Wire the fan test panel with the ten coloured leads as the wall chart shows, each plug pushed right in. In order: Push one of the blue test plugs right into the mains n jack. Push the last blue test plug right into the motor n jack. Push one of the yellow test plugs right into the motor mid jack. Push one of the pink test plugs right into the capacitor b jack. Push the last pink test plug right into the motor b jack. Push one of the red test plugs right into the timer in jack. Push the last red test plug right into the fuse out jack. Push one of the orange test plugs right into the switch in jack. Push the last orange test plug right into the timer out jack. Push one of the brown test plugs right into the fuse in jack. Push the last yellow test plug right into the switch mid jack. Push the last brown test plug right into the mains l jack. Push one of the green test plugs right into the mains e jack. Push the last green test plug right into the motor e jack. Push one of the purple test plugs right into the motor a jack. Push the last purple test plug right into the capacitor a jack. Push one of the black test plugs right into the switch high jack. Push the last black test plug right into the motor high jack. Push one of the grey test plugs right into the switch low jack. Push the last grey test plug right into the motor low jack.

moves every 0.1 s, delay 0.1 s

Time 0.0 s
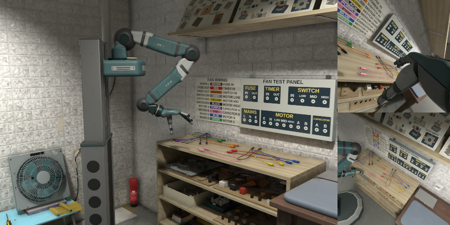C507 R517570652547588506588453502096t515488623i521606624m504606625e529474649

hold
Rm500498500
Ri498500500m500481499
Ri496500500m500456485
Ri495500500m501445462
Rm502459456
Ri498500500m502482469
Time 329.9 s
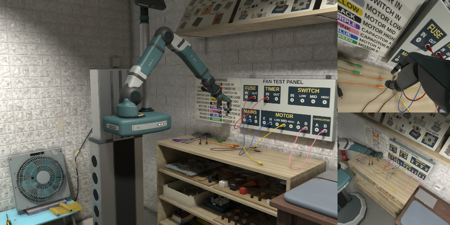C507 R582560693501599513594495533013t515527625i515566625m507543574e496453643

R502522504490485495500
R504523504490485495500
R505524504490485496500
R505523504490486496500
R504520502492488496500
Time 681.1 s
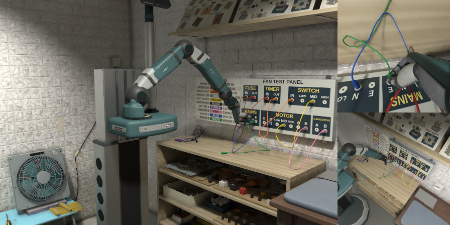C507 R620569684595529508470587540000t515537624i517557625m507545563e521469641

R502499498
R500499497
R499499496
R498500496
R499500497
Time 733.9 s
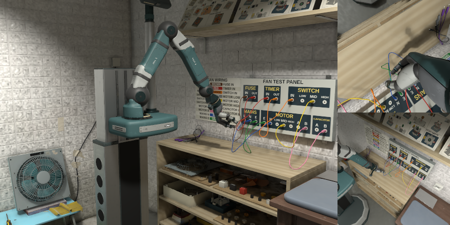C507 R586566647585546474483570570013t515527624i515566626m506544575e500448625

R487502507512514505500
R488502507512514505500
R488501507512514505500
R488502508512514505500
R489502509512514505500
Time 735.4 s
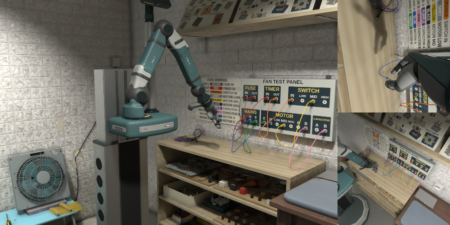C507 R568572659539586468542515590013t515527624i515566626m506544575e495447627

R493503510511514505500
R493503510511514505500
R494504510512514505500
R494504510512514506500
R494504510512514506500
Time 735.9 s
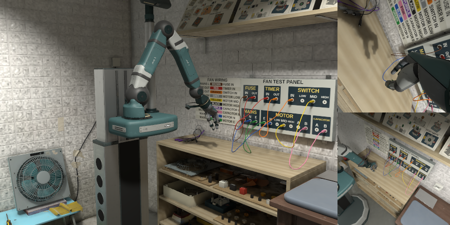C507 R564574665523595480563501577013t515527624i515566626m506544575e495447628

R494504510512514506500
R493504510512514506500
R493504510512514505500
R494504509512514506500
R494504509512514506500
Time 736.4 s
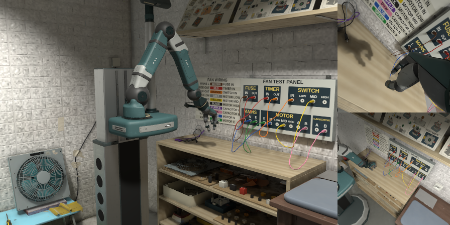C507 R560576671509600498582494557013t515527624i515566626m506544575e497448630

R494504510512514506500
R493504510512514506500
R493504509512513506500
R493505508511512506500
R495504507510510505500
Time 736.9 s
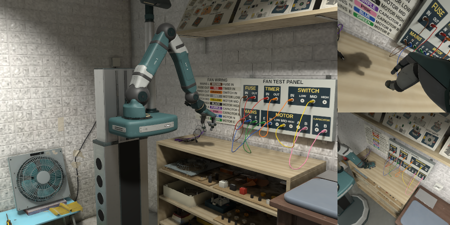C507 R556578677499598520594494533013t515527624i515566626m506544575e498450633

R496503506507508504500
R498501503504504502500
hold
hold
B499500500
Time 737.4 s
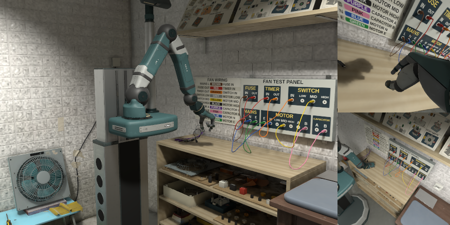C507 R555579679497596528597496523013t515527624i515566626m506544575e499451635

B492500499
B478500498
B462500496
B451500495
B445500494
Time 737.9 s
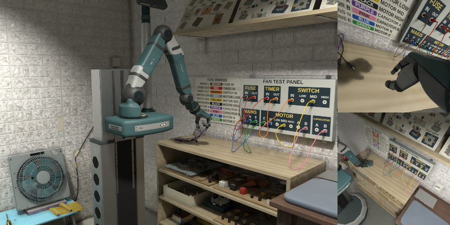C507 R548579687497596528597496523013t515527624i515566626m506544575e493451641

B444500494
B448500494
R500500500 B457500495
B471500497
B486500499
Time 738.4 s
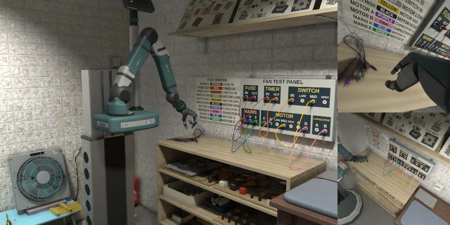C507 R531579706498596528598496521013t515527624i515566626m506544575e476451661

hold
hold
hold
hold
hold
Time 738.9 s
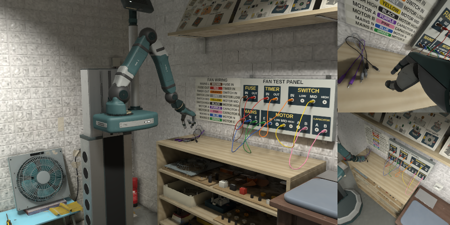C507 R530579707498596528598496521013t515527624i515566626m506544575e474451664

hold
R504506506501500500500
R509514514502501501500
R514521520503502502500
R518524525504502502500
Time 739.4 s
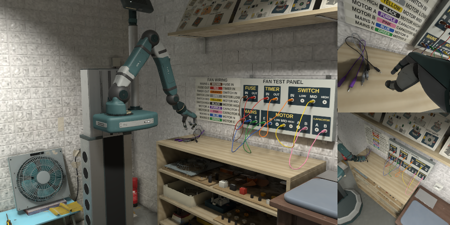C507 R533583711497595530598497520013t515527624i515566626m506544575e477453667

R522526527504503502500
R526526527505504502500
R527522525505504502500
R526518521504504501500
R520513515503504501500
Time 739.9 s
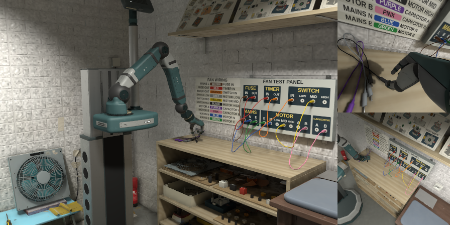C507 R546596725495593538599500513013t515527624i515566626m506544575e490467677

R515508510503503501500
R508504505
hold
hold
hold
hold
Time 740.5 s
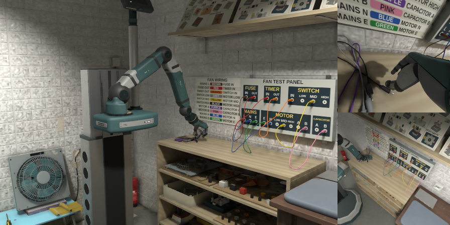C507 R551600729496591541600500510013t515527624i515566626m506544575e494474680

R492503498499499500500t500504500i500494500
R485506497499498500500
R485508498499498500500t500504500i501494500
R489509499499498500500t500504500i501494500
R494507499i501494500
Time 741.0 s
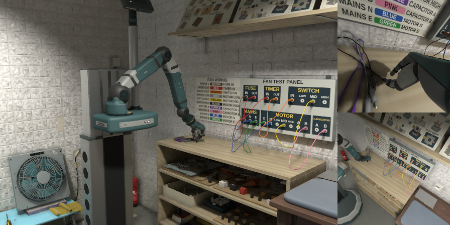C507 R546602728495592539599500513006t515531624i516560626m506544575e493474681

Rt500504500i501494500
Rt500504500i501494499
Rt500501500i500499499
R500501500t500502500i499503500
R500502500t500498500i499507500
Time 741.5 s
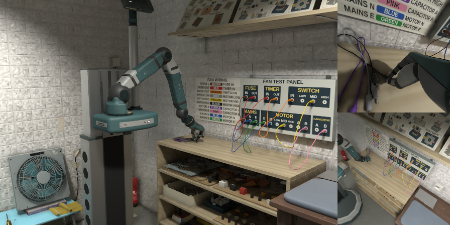C507 R545604728494592539599501513000t515536624i517553625m506544575e494475682

R500502500
R500502500t500496500i499506500
R500503500
R499504500t500495500i499506500
R499504500
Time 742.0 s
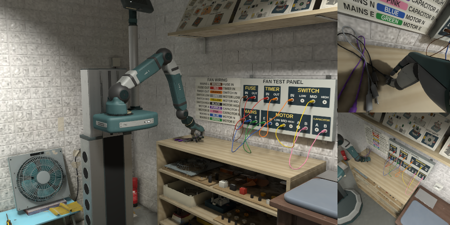C507 R545605728494592539599501513005t515532624i515561625m506544575e494476682

R500503500t500496500i500504500
R500502500
Rt500498500
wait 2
Rt500498500
Rt500497501
Rt500503501i500496501
Ri500496500
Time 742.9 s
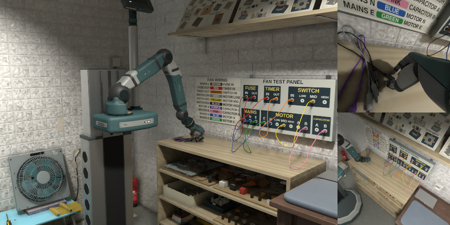C507 R545606728494592539599501513011t515528624i515565625m506544575e495477683

Rt500505500i500495500
R500502500t500506500i501493500
Rt499507499
Ri500494500
Rt499507499i500493499
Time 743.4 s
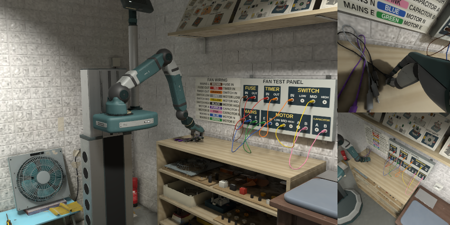C507 R545606728494592539599501513003t516533625i516558626m506544575e495477683

Rt500504499i501495498m500500499
Rt500508498i501492497m500500497
Rt500510496i502490496
R501502500499499499500m500500497
R503501500495495498500t500511497i502490497m500500497
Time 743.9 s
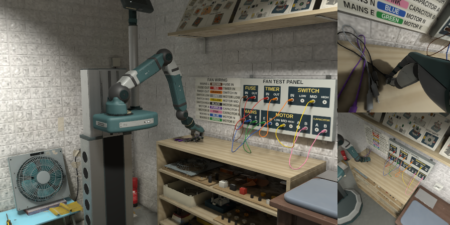C507 R545606728494592539599501513001t516534625i516556626m506544572e495477683

R506500499490490498500m500500497
R508500499488488497500
R507501499489487497500m500500497
R507501499489486496500t499510497i501491497m500500497
R507501499489486496500t499511497i501490497m500500497
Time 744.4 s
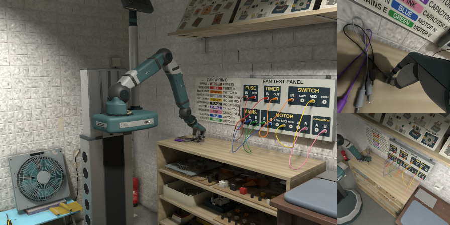C507 R548606728493598521595500532001t517534625i517556626m506544568e494476682

R507501499490486495500m500500497
R507502499490486495500i501490496m500500497
R506502499490486494500
R506502498491485494500
R506502498491485493500
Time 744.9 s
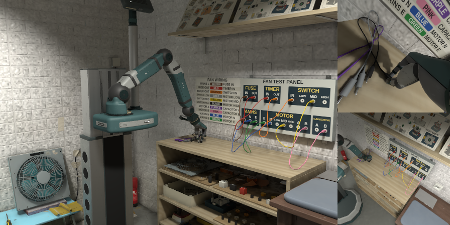C507 R551606727499600501583500556001t516534625i516555626m507544564e495477682

R506502498491486493500
R506502498492486493500
R505502498492486492500
R505502498493486491500
R505502498493486490500
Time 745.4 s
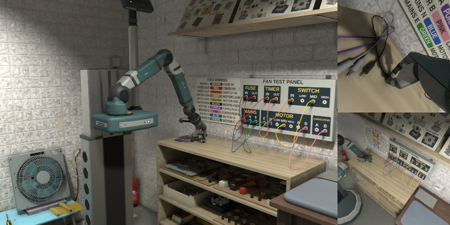C507 R555606725515598487565500576000t515534625i516555625m507544563e495477682

R505502497493486490500
R504502497493486489500
R504502497494487489500t503511497m500501499
R504502497494488488500
R504503497494488488500
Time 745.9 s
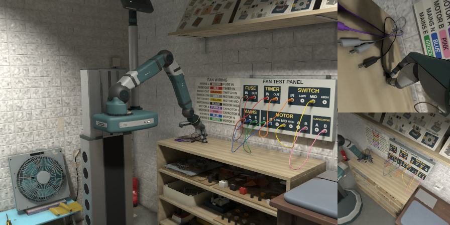C507 R558606724537591482544500590000t514534625i516555625m507545563e496478683

R504503497495489487500
R504503497495489486500
R504503497495490485500
R504503496496491485500
R504504496497492484500
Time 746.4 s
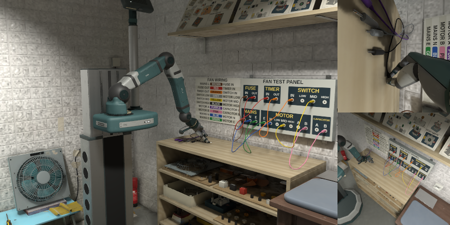C507 R561606723562576484525500597001t515534625i516555626m507545563e497481684

R504504496497492484500
R504504496497494485500t502508498i501493498
R503503497498496490500t501503499i501497499
Rt500499500i500501500
Rt500497500i500502500
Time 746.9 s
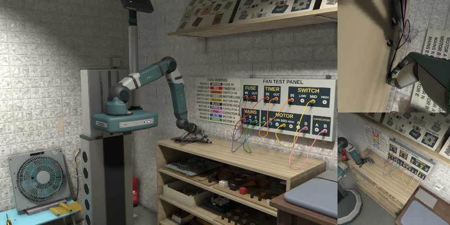C507 R564607722580559488515500599002t515534625i516557626m507545563e500487685

Rt500496500i499504500
hold
hold
Rt501500500
R499500500i500502500
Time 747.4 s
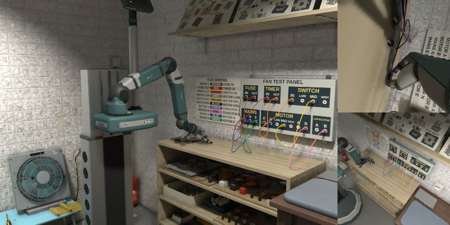C507 R564607721580559488515500599007t514530625i516559626m507545563e500488685

R497501501t500501500
R496501501i500502500
hold
R499501500500500500500
Rt501507499i501496500m500498512
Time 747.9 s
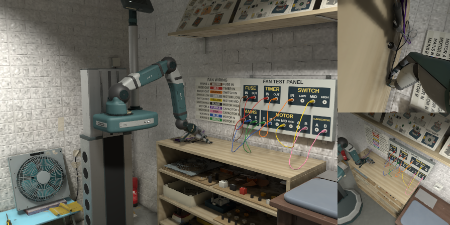C507 R563607722580559489514500599008t514530625i515561625m507545563e500488686

Ri501495500
Rt501507500i501494500
Rt500501500i500497499
Rt500505498i501493497m500501499
Rt501509497i502489496m500500497
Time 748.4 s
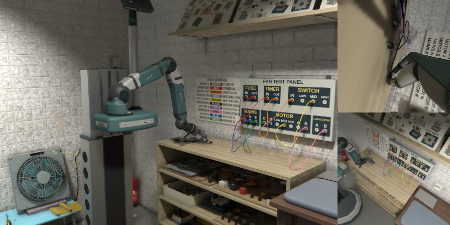C507 R563607722580559489514500599002t515534625i515560626m507543574e500488686

Rt501509497
Rt501509497m500500497
Rm500500497
Rm500500497
Rm500500497
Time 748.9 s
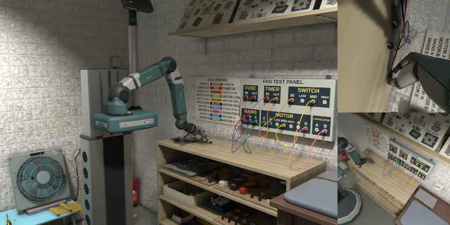C507 R563607722580559489514500599000t515536624i516558625m507544570e500488686

hold
R499499500t501511497i502488496m500500497
R498494500t502514496i503486495m500500497
R498489500t502511496i502489496m500500497
R498484500t501507498i501494498m500500497
R498484500500500500500t501506498m500501498
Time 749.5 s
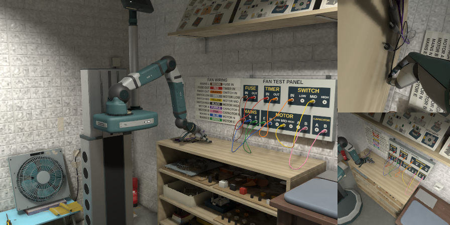C507 R562605722580559489514500599000t515535624i517558625m507544565e499485685

R499490500
Ri500494498m500501501
hold
hold
R500499490499501500500
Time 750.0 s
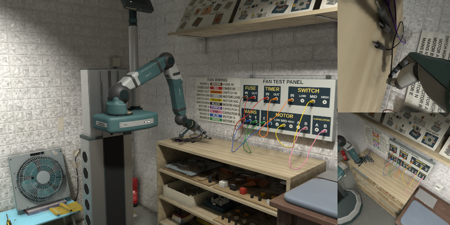C507 R561601722580559489514500599001t515535624i516558625m507545564e497482684

R500497479498503500500
R500496472497504501500
R500497470497504501500
R501496469497504501500
R501496468497505501500
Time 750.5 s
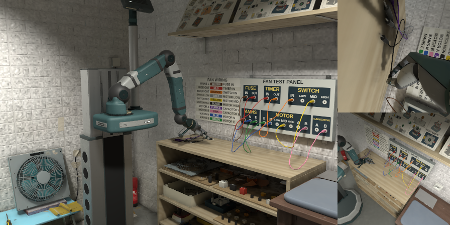C507 R561599711579559483518503598001t515535624i516558625m507545564e498478679

R502496467497505501500
R502497468496505502500
R502497468496504502500
R502496468496505502500
R502496468496505502500
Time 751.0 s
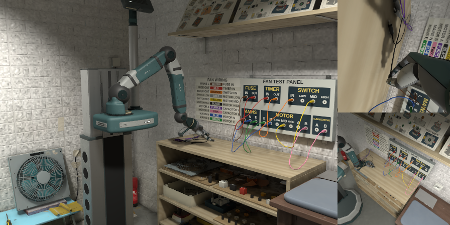C507 R562598694575560473526510596001t515535624i516558625m507545564e499474671

R502496468496505502500
R501496468496505503500
R502495468497505503500
R502496471497505502500
R501497476497504502500
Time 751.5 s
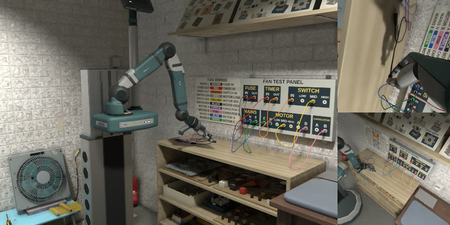C507 R562595677569562463534518592001t515535624i516558625m507545564e498469663

R501498485
hold
hold
hold
hold
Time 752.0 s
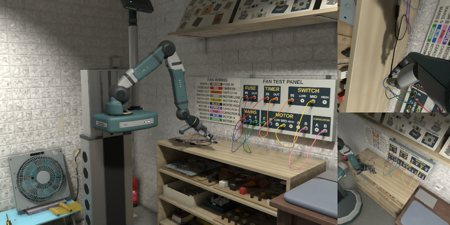C507 R562595670567562459537521591001t515535624i516558625m507545564e498468659

hold
hold
hold
hold
hold
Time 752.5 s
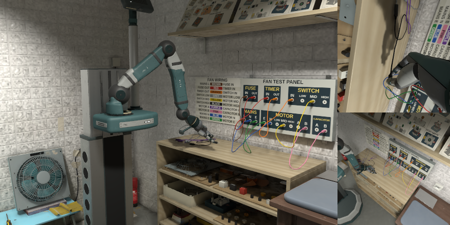C507 R562595670567562459537521591001t515535624i516558625m507545564e498468659

hold
hold
hold
hold
hold
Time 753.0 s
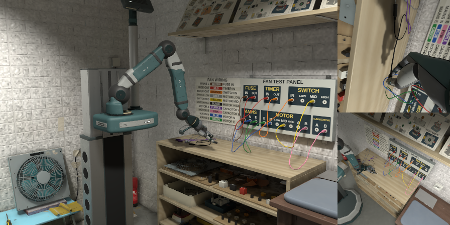C507 R562595670567562459537521591001t515535624i516558625m507545564e498468659

hold
Rt502507498
hold
B503500500
B511500500
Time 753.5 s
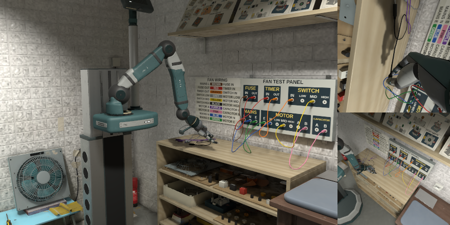C507 R562595670567562459537521591001t515535624i516558625m507545564e498468659

B524500501
B537500502
B547500503
B555500504
B561500504
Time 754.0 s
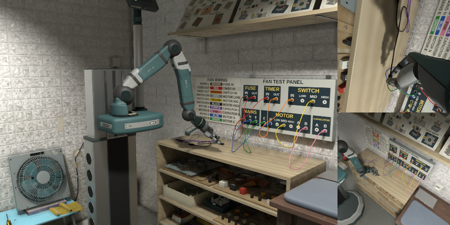C507 R572595659567562459536521591001t516535624i516558625m507545564e508468648

B563500504
B562500504
B558500504
B552500503
B542500503
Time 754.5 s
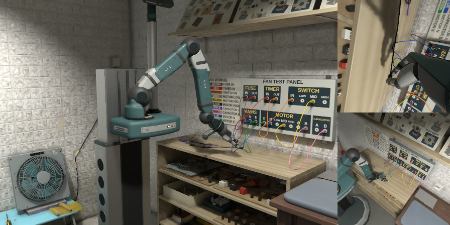C507 R593595636568562460535521591001t516535624i516558625m507545564e529468624

B531500502
B518500501
hold
hold
hold
